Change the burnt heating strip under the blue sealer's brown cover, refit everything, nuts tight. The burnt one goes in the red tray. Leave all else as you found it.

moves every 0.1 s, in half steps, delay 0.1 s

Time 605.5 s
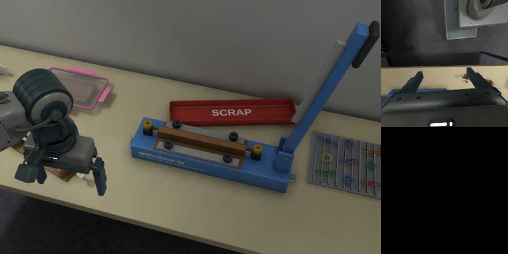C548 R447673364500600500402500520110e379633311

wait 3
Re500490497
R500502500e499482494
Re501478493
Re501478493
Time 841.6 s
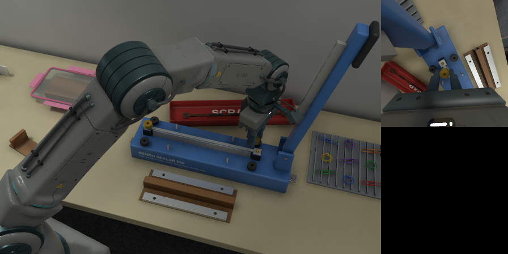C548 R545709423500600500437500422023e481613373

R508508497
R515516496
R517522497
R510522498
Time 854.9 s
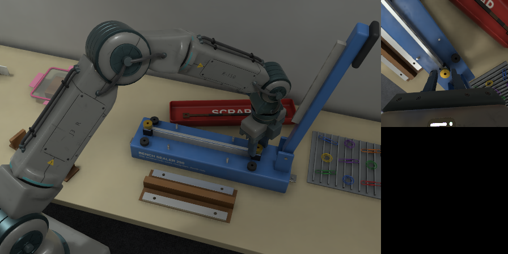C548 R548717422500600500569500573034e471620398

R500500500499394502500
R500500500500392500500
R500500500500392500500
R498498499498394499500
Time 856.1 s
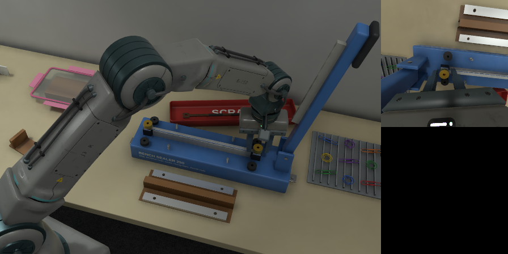C548 R547717422500600500400500497034e481616381

R500500500499394502500
R500500500500394500500
R497500501500418500500
R498500499500458500500
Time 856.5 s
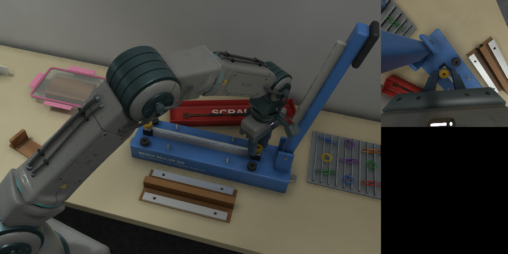C548 R548717422500600500424500435034e484617375

R500500500
hold
hold
hold
hold
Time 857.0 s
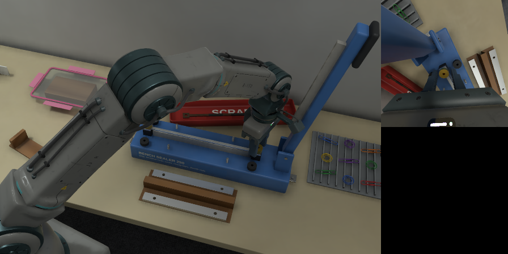C548 R547717422500600500437500422034e485617374

R499502502
hold
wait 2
R500500500500500500466
hold
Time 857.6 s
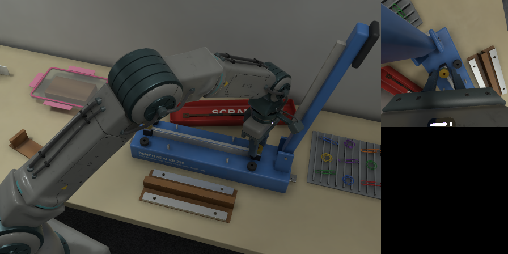C548 R547717422500600500437500422034e485617374

hold
hold
R499500497500524500500
R499500497500566500500
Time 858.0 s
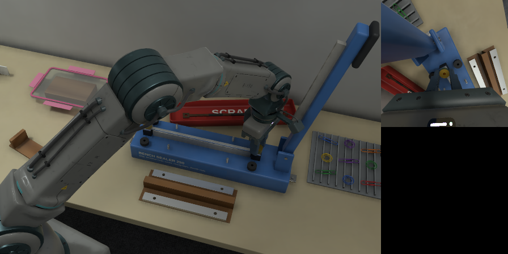C548 R547717422500600500437500422024e485617374

R499500497500596500500
R499500497500606500500
R499500497500608500500
R497500497500608500500
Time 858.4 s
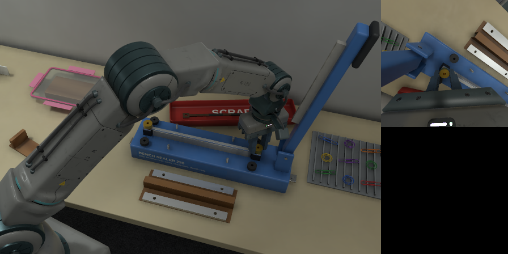C548 R548717422500600500404500470024e482617378

R497500497501608498500
R497500497500608500500
R497500497500608500500
R495498496500608500500
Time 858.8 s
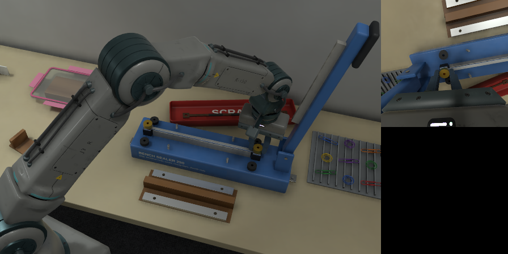C548 R548717422500600501407500537024e479617384

R495498496500608500500
R495498497502608501500
R495498497501608503500
R495498497501608503500
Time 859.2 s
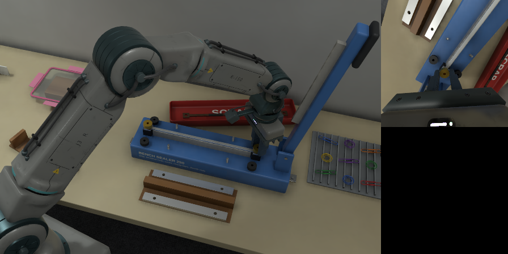C548 R548717422501600500470500595024e476617389

R495498497502608501500
R495498497502608501500
R495498497502610501500
R496498498502610501500
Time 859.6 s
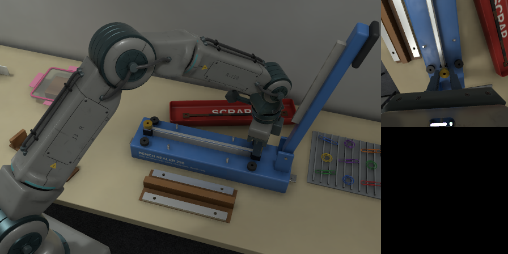C548 R548717422501600500546500589024e473619395

R496498500502608501500e482516534
R496498500502608501500
R496498500500608500500
R496498500500608500500
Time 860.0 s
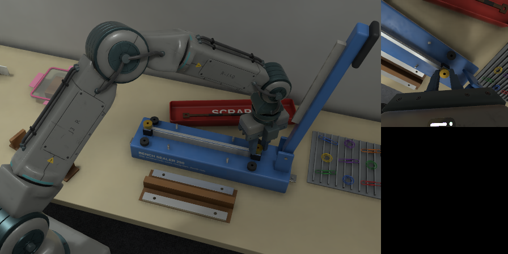C548 R548717422500600500595500530024e469622401

R497498501502608501500
R498498499502608501500
R498498499500608500500
R498498499500606500500
